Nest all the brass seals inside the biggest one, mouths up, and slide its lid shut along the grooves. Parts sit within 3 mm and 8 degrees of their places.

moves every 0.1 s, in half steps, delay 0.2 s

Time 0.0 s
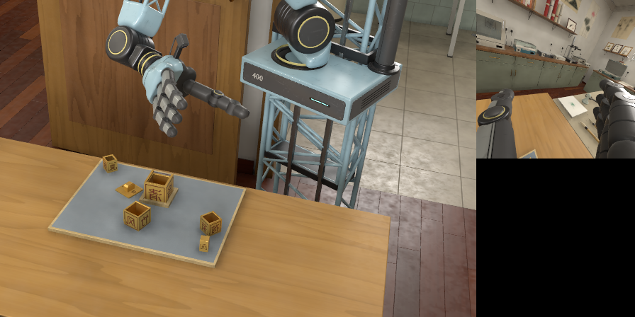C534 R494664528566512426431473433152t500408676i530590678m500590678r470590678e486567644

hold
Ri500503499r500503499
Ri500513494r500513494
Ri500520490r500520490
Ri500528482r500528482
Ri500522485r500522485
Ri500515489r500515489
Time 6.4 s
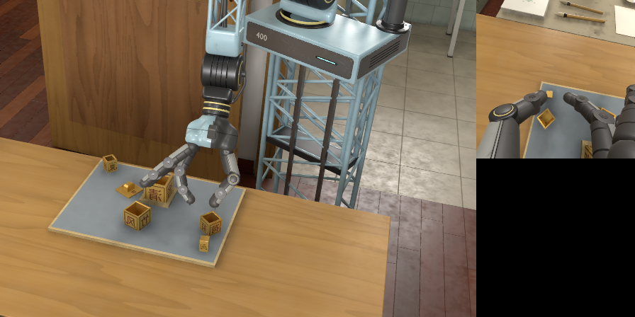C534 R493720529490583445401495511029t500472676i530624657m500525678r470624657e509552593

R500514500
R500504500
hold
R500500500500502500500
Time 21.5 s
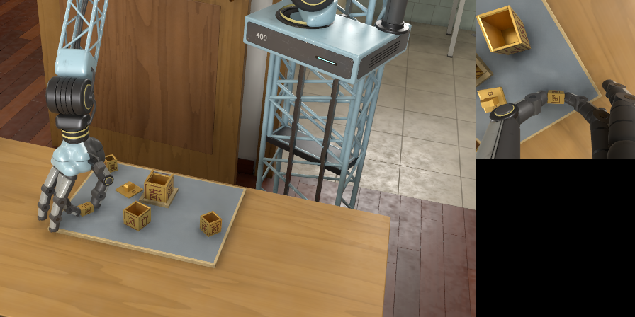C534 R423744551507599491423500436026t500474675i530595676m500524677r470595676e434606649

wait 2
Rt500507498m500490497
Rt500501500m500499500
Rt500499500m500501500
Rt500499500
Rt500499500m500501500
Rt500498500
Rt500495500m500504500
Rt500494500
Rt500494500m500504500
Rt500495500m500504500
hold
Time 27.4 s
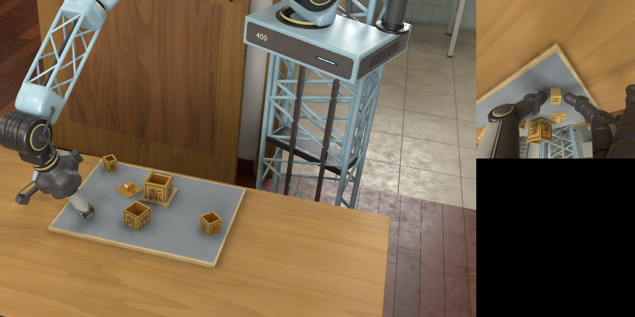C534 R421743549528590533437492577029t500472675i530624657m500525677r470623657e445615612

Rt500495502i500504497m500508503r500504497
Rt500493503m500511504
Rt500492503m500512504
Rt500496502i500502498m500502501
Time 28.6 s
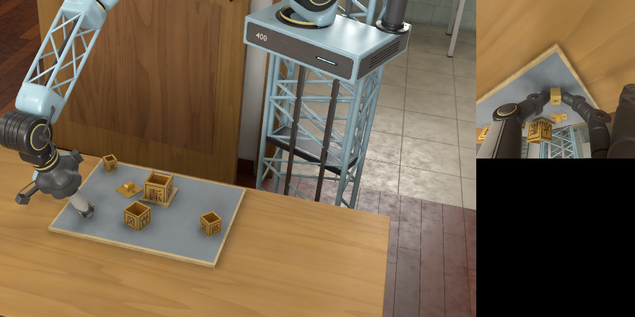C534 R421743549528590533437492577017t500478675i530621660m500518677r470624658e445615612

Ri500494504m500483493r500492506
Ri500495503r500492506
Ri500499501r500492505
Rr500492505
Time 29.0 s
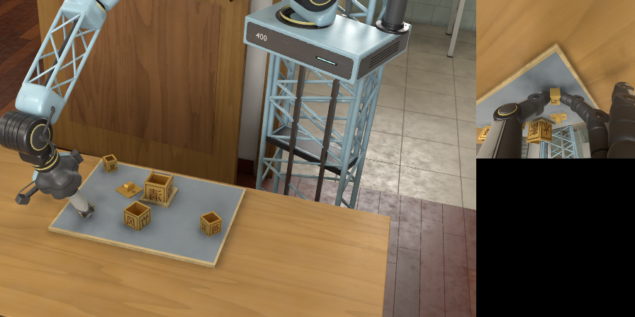C534 R421743549528590533437492577014t500479675i530608670m500517677r470614666e445615612

Ri500503498r500492505
R502498504493500510500r500492505
R505494506484498521500
R508492509478498529500e513406530
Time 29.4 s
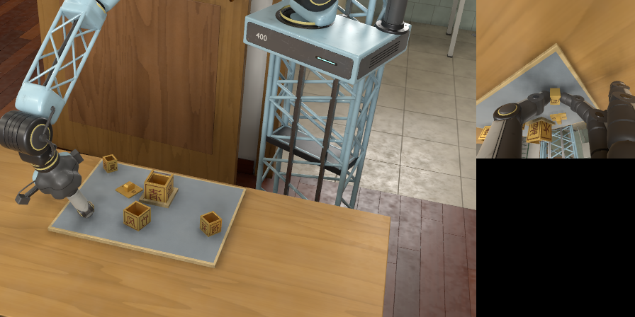C534 R421743549527591532437492577014t500480675i530606671m500517677r470605672e445613613

R511490508477498530500
R511490508478498529500
R510492510477496527500
R510494510477496527500t500511496m500485494
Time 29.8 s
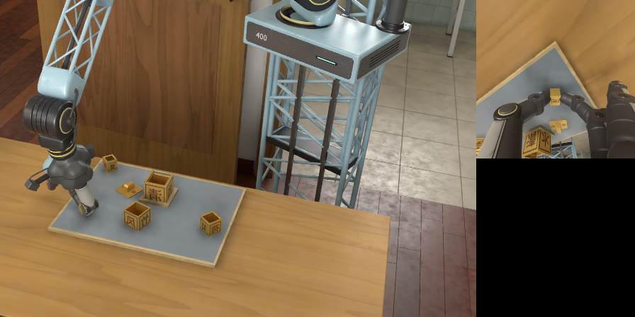C534 R423742550508598518437491577014t500480675i530605673m500517677r470600675e448594619

R512494511478498529500t500512496m500483493
R511496508478498529500
R510496507479498527500
R507498508483498522500e569452442
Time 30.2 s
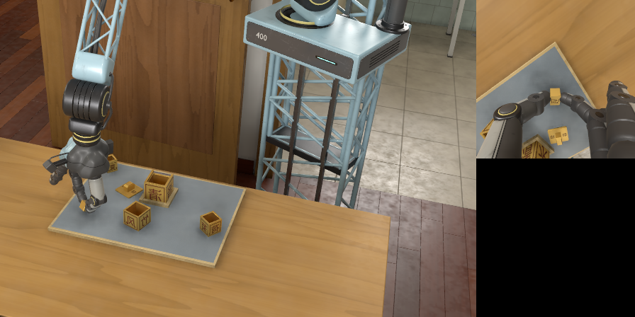C534 R424741552487599501437491577014t500480675i530605673m500517677r470600675e458578617

R504500505488498516500e557472448
R502500504493498510500t500510497m500485495
R508502506497500508500t500506498m500492497r500499500e535488467
R512508514t500507497m500489496e491502508
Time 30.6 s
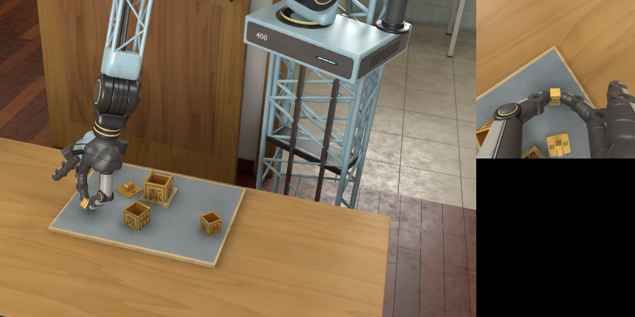C534 R425741552474596488437492577014t500480675i530605673m500517677r470600675e470571606

R510510513498498506500t500505498m500491497r500499500e449514554
R500502503493498510500t500506498m500489496r500498501e431522578
R495496496488500513500t500509497m500486495r500497501e438522576
R500496497486498515500t500511497m500484494
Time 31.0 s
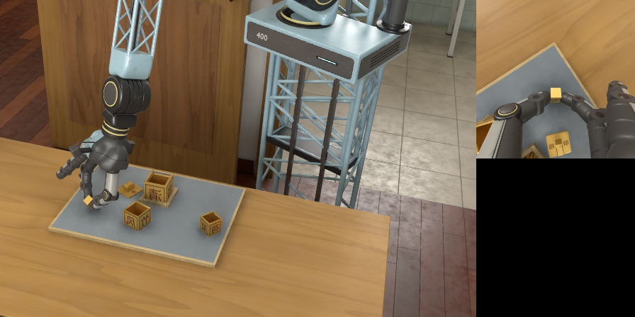C534 R428741555469594486436491577015t500480675i530605673m500518677r470598675e463573614

R504498501486498515500t500512496m500482493e451528558
R506500505486498519500r500499500e442540567
R507502508482498524500t500511496m500483493e437556570
R508502506477496527500t500510496m500484494e446558555
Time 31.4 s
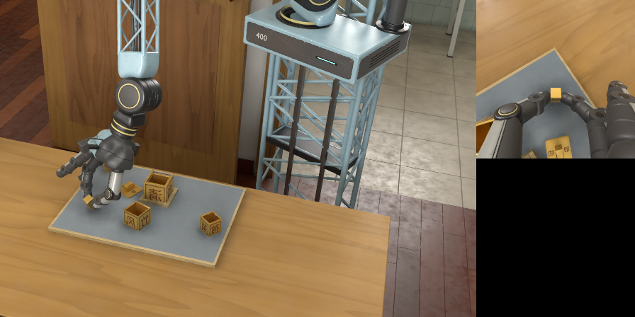C534 R428740554459589477437491577014t500480675i530605673m500517677r470595676e452579627

R510504507474496528500m500485494
R511504506478496526500t500509497
R508504506486498515500m500486495
R506504505
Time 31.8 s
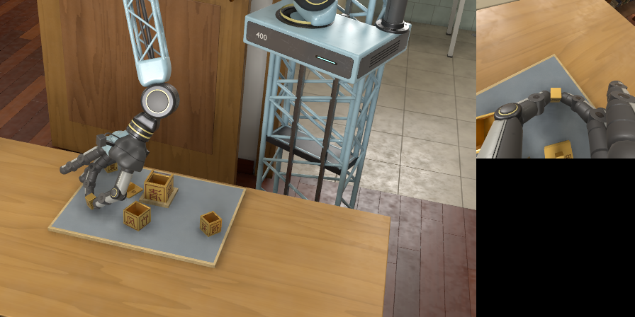C534 R429741555445575463437491577014t500480675i530605673m500518677r470595676e443591636

R508504506t500507498m500489496r500499500
R506504505t500503499m500494498
Ri500505497m500495498r500503499
Rt500504499m500493498
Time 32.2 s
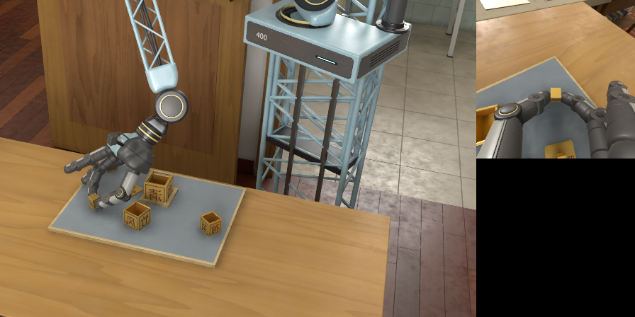C534 R431742556442571460437492577015t500480676i530605673m500518677r470594676e441594637

Rt500505498m500492497r500502499
Rt500507497i500501499m500490496r500499500
Rt500508497m500489496r500498501
Rt500508497m500487495
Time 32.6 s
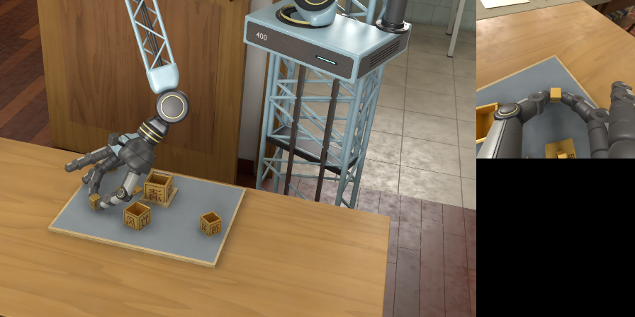C534 R431742557442571460437492577015t500479676i530609670m500518677r470596675e441594637

Rt500505498i500499500m500491497
Rt500501500i500500501m500498500
Rt500499500i500501500m500501500r500501499
hold
Rt500499500m500501500
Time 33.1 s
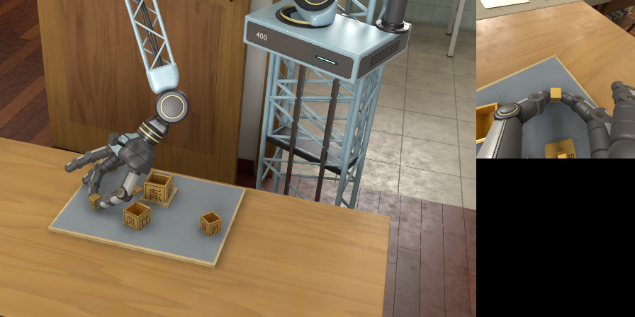C534 R431742557442571460437492577016t500479676i530608670m500519678r470595676e441594637

Rt500499500
Rt500496500m500504500
Rt500493500i500506496m500507500r500511494
Ri500508494r500519489
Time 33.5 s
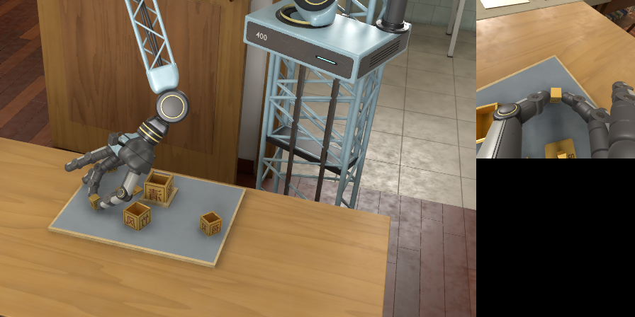C534 R431742557442571460437492577019t500478676i530609670m500520678r470596675e441594637

Ri500512491
Ri500510491r500517488
Ri500508493r500512491
Rr500509493
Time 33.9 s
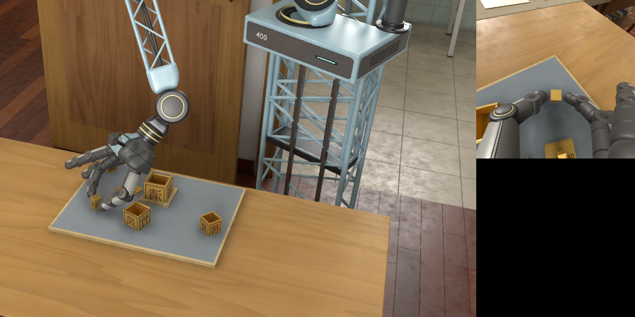C534 R431742557442571460437492577032t500472676i530618663m500527678r470613665e441594637

Ri500503497r500504497
Rr500502498
Ri500501499
R500496500501500498500r500501499
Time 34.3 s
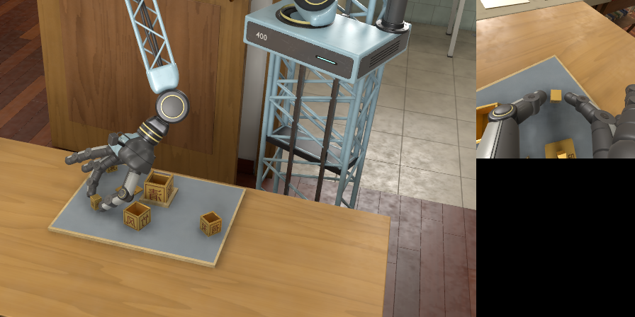C534 R431742557442571460437492577032t500471676i530624657m500527678r470623658e441594637

R498480499505502494500
R496464499511502486500r500501500
R494458498515502476500
R495460494515502474500
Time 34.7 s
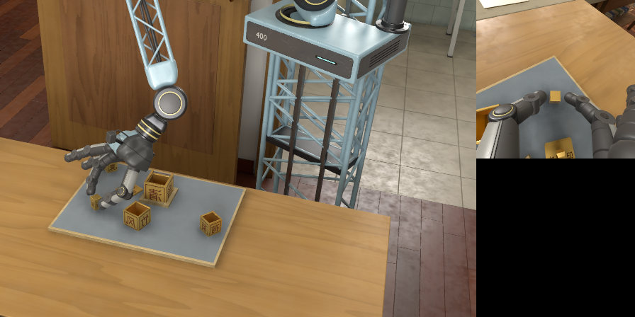C534 R430738557445575463437492577032t500471676i530625657m500527678r470625656e444587637

R498474493509502482500
hold
hold
hold
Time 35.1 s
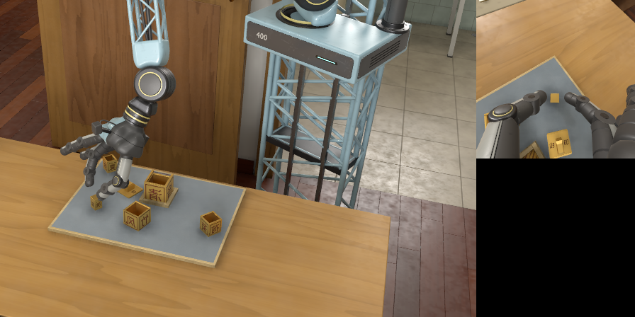C534 R430733556455584469437494578032t500471676i530625657m500527678r470625657e452575635

hold
R499516502502496501500
R499532502502494501500
R499538502499494502500
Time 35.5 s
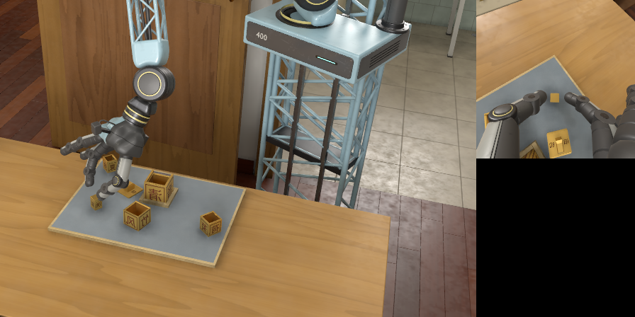C534 R430734556455584469436494577032t500471676i530625657m500527678r470625657e451576634

R499534502
R502520501
R501508498
hold
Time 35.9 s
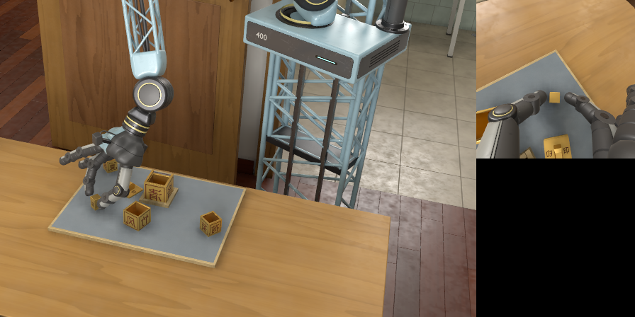C534 R429741556455583468434494575032t500471676i530625657m500527678r470625657e447583634

hold
Rt500502500m500498500
Rt500505500m500495500
hold
Rt500505500m500495500
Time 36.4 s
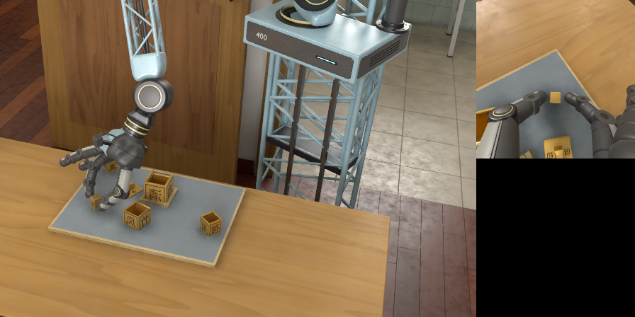C534 R430741556455583468434494575029t500473676i530625657m500525678r470625657e447583634

Rt500505500m500495500
Rt500505500m500495500
Rt500505500m500495500
Rt500499500m500495500
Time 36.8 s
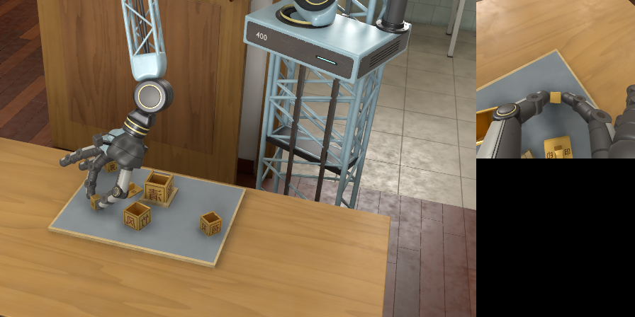C534 R430741556455583467434494575018t500478676i530625657m500520678r470625657e447583634

Rt500503499i500499501m500495498
Rt500508497i500495505m500488495r500496503
Rt500514495i500493506m500482492r500492507
Ri500493506m500481492r500492507
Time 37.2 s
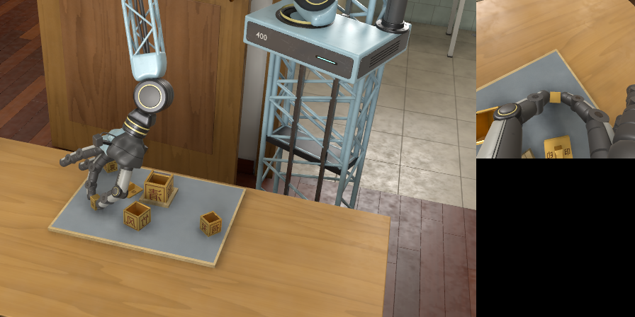C534 R430741556455583468434494575015t500478676i530624658m500517678r470624658e447583634

R502496501t500514495i500492506m500481492r500492506
R502488504i500492506m500480492r500492506
R502478511i500492506r500492505
R505466534500502500500i500492505r500492505
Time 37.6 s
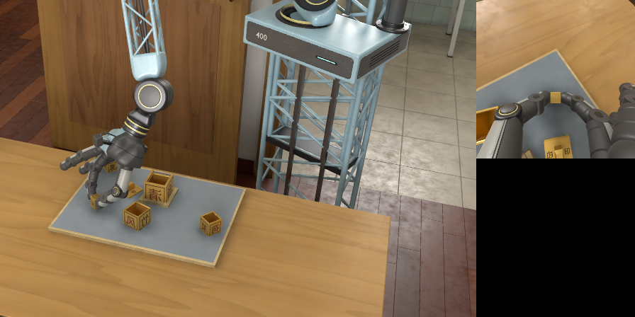C534 R430740556455583468434494575014t500480676i530615665m500517678r470614666e447582635

R511460558500506500500i500492505r500492505
R516464585500508500500i500493504r500492505e508460562
R519472600500510500500i500492504r500492504e503468572
R519482607500510500500e502474574
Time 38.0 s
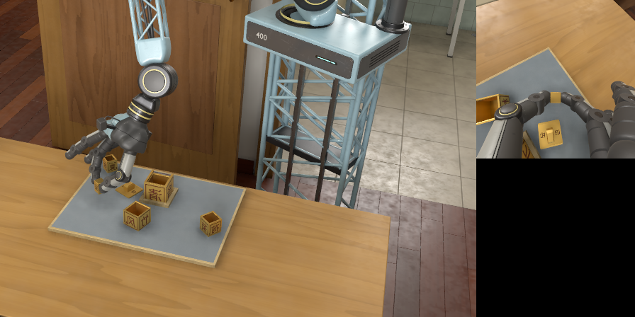C534 R432733568454583469437494577014t500480676i530605671m500517678r470605672e450574643

R521488604501510498500i500494503r500496502e501480571
R519494594501510498500i500494503r500496502e499488564
R516494582500508500500
R511498558
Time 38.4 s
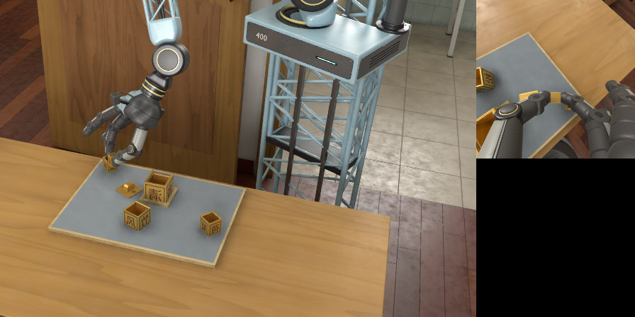C534 R436730590452583473443494582014t500480676i530598675m500517678r470598675e450569659

R506500535500502500500
R502500517
hold
hold
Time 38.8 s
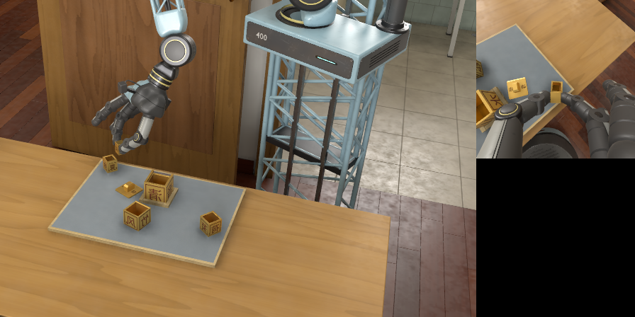C534 R437729599451583473445494583014t500480676i530595676m500517678r470596676e450569666

hold
hold
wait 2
R486500492500502500500
R472500487
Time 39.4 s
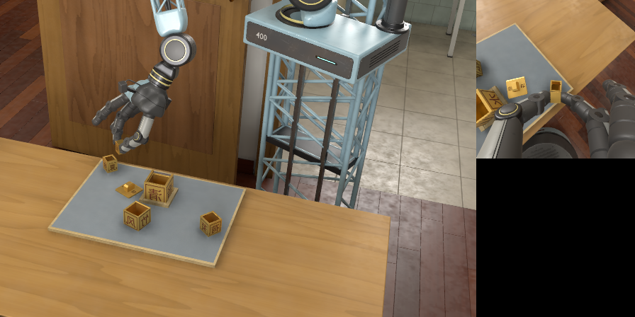C534 R438729600451583474445494583014t500480676i530595676m500517678r470596676e450569666

R469504484
R472508487501502498500
R483508492
R494506498
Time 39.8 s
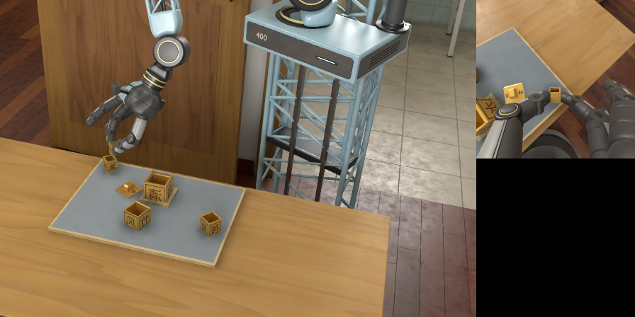C534 R432730597451583474445494584014t500480676i530595676m500517678r470596676e450569664

R499504502
R499506502
R500508500
R500510500
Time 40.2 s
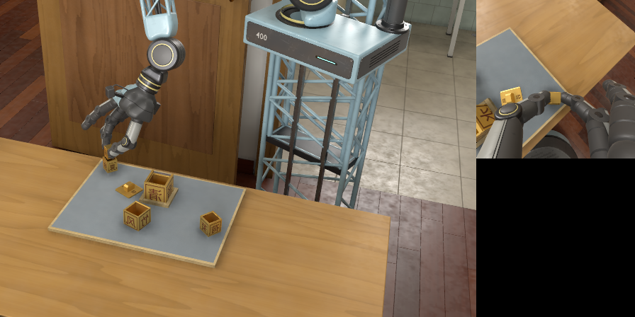C534 R431732596452584475446494584014t500480676i530595676m500517678r470596676e449570663

R502510501
R502512501
R500512500
R500510500
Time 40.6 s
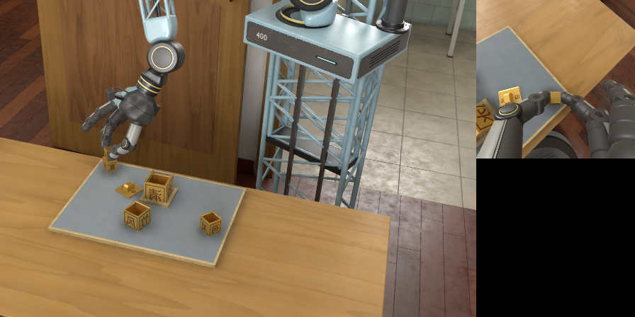C534 R431734596451584475446494584014t500480676i530595676m500517678r470596676e447573663

R501508498
hold
hold
R502502501500500500500
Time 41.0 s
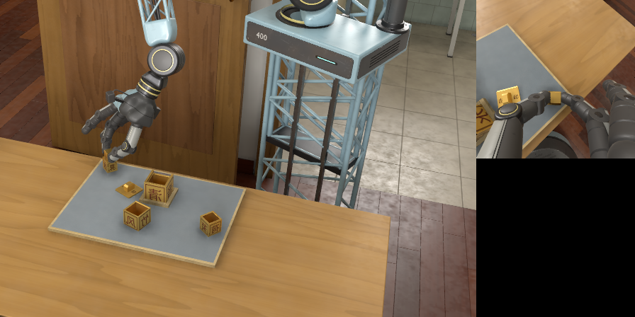C534 R431735596451584475446494584014t500480676i530595676m500517678r470596676e446574663

hold
hold
Rt500510496m500485494r500499500
R500500500t500503499m500495498
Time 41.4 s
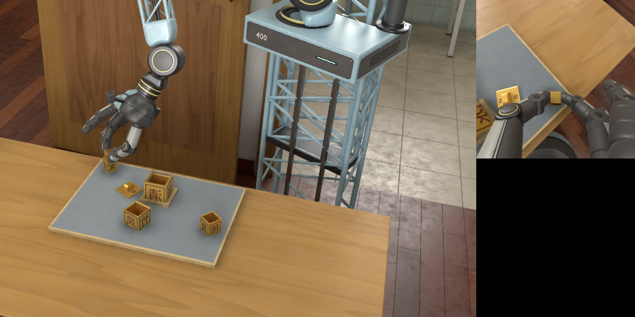C534 R431735596451584475446494584014t500480676i530595676m500517678r470595676e446574663

Rt500499500m500501500r500501500
Rr500501500
Rt500499500
R500498500t500499500m500501500
R500490500495500496500t500497500m500503500
R500480500490498493500t500493500i500510495m500507500r500509495
R498472503t500491500i500517491m500511500r500516491
R496470505497500498500i500519489m500508500r500517490
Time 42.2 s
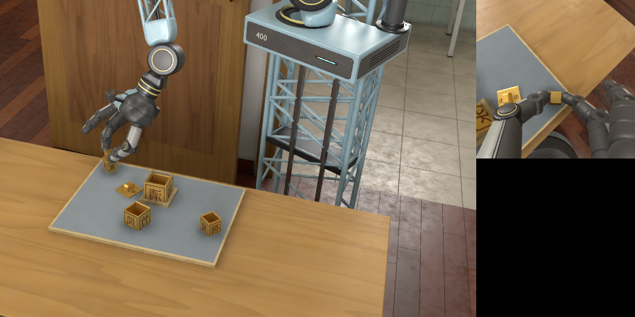C534 R431733596454584472446498584022t500476676i530596676m500522678r470597676e447572667

R495474506i500516489m500504500r500516489
R489482514i500512491r500513490
R484492521i500510491r500511491
R483498522i500507494
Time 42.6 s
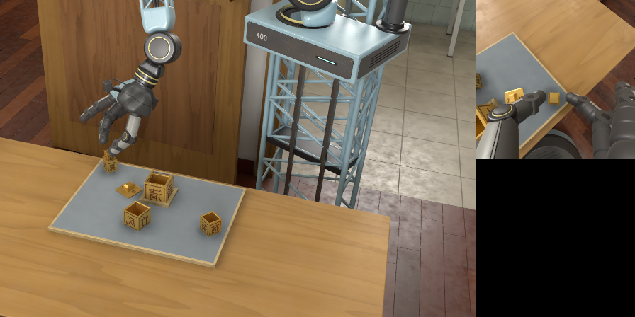C534 R430728598454584471446500584037t500469676i530615665m500529678r470615665e451566670

R487502518
R490506513
R494510508i500501499r500501499
R498512503
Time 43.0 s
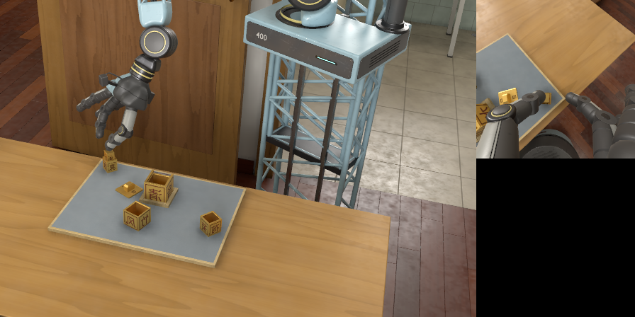C534 R427728602454584471446500584037t500469676i530624657m500529678r470624658e451566674

R500514500
R501520498
R503524500
R503526500
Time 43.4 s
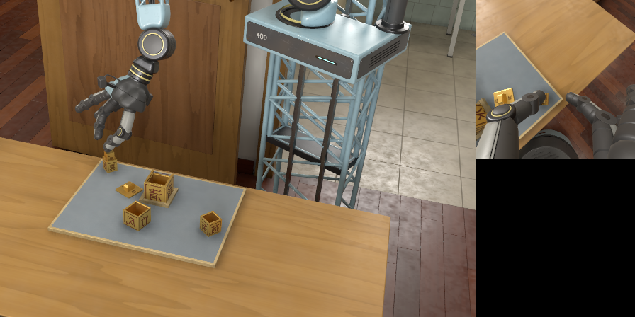C534 R426730602454584470446500584038t500468676i530624657m500529678r470624657e449569674

R503526500
R503526500
R502520501
hold
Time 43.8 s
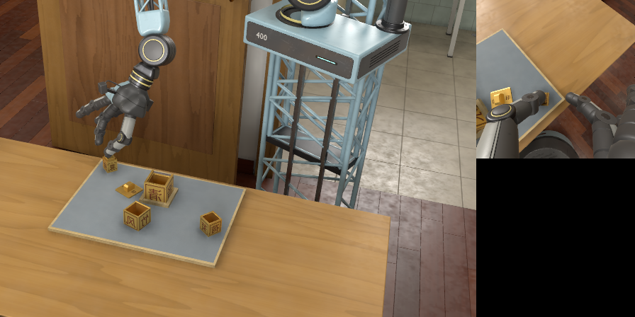C534 R426735602454584470446500584036t500470675i530624657m500529678r470624657e446574675

hold
Rt500497502
hold
hold
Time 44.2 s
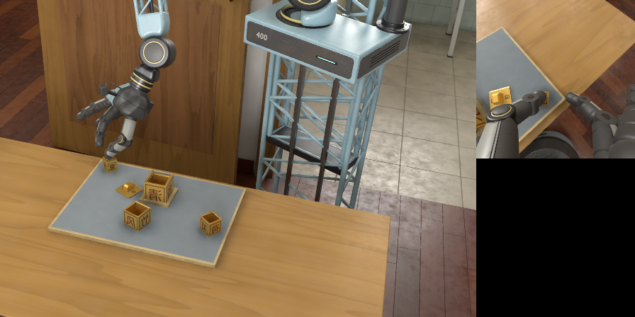C534 R426735602455584469446501584035t500471675i530624657m500529678r470624657e446575676

R500504500t500496502
R501498498
R504496495506500505500t500496502
R507494490510498507500
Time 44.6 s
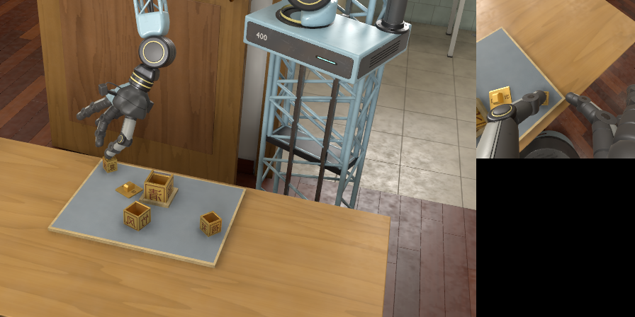C534 R426735602455584470446501584037t500469676i530624657m500529678r470624657e446574675

R512494484509500504500
R517496478t500501499e503498467
R517502478502500501500e496508479
R513508482t500502499
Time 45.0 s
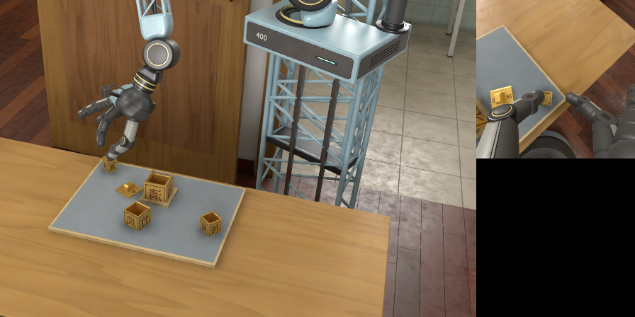C534 R429734599452584474446495584039t500467677i530624657m500529678r470624657e447572667

R508516489t500501499
R504522495
R500524500
R502520501
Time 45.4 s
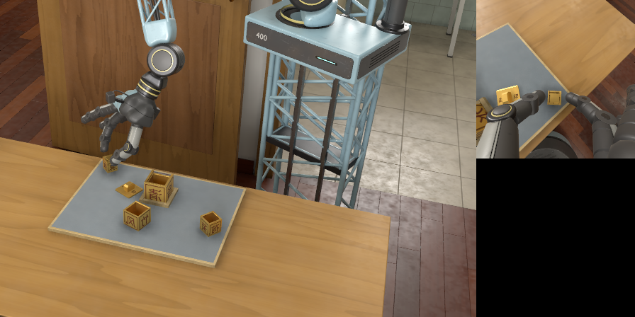C534 R431737596452584474445495584037t500469676i530624657m500529678r470624657e445576664

R501512498
R500506500
hold
hold
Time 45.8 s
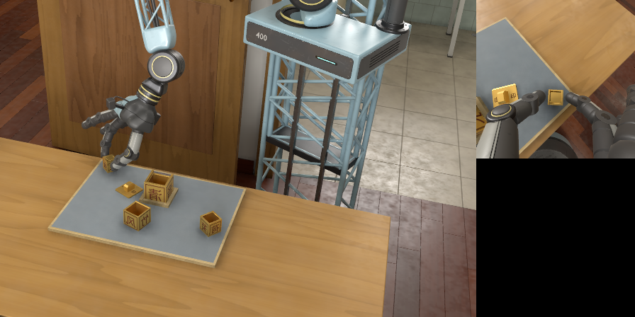C534 R431740596452584474445495584037t500469676i530624657m500529678r470624657e443579664

R500500500
hold
Rt500502500m500498500
Rt500505500m500494500
Rt500508500m500491500
Rt500511500m500489500
Rt500505500m500497500
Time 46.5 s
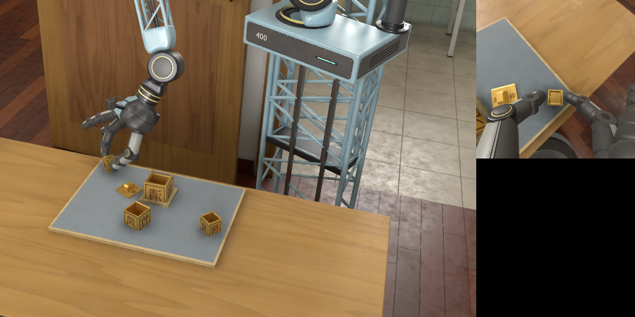C534 R431740597452584474445495584029t500472676i530624657m500525678r470624657e443579664

Rt500504498i500498502m500492497r500498502
Rt500511495i500494505m500481491r500493506
Rt500517492i500493506m500471486
R501498498i500492506r500492506
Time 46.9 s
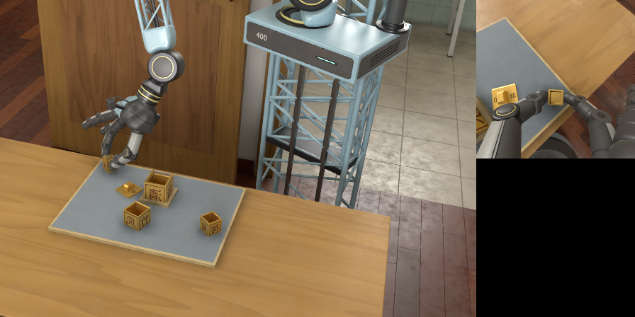C534 R431740597452584474445495584023t500475676i530623658m500521678r470623659e443579664

R503488500t500519493i500492506m500472488r500492506
R505476496i500492506r500492506
R521462486i500492505r500492505
R539450475i500492505r500492505
